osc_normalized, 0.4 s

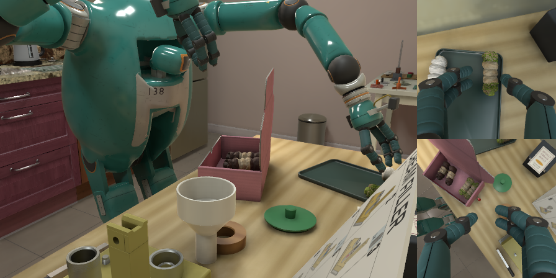R 458 -182 336, 15 37 -92, 93 -38 0, 28, tips 0 -23 145, 12 22 146, -12 22 146. L 708 166 98, 54 -5 -84, -9 -100 0, 43, tips 0 31 146, 12 -30 147, -12 -30 147. Base. Camera 959 -701 403, -65 70 -30, 73 68 0

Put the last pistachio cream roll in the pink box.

[0.000, 0.000, 0.000, 0.000, 0.000, 0.000, 0.56, 0.000, 0.000, 0.000, 0.000, 0.000, 0.000, 0.000, 0.000, 0.000, 0.003, 0.004, -0.017, 0.000, 0.000, 0.000, 0.31, 0.000, 0.000, 0.000, 0.000, 0.000, 0.000, 0.000, 0.000, 0.000, 0.000, 0.000, 0.000]
